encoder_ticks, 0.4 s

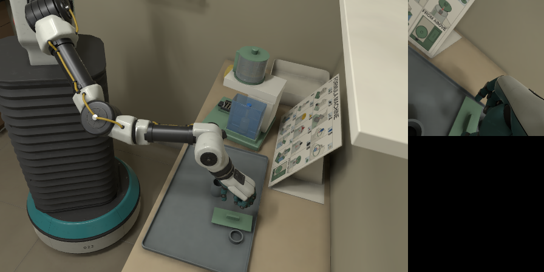R joints 27 50 64 39 -59 9, 498 -651 841, 0 1 -100, 89 -46 0, 38, tips 15 10 125, 15 83 125, 6 43 74, -10 40 66, -22 39 60. Torso joints 319. Base. Camera 158 -1181 1633, 27 69 -67, 96 -27 11
2359,2612,2772,2497,1374,2150,38,15,10,125,15,83,125,6,43,74,-10,40,66,-22,39,60,319,0,0,2048

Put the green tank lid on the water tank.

2378,2613,2708,2512,1407,2095,38,15,10,124,15,83,125,6,43,75,-10,40,66,-21,39,60,319,0,0,2048
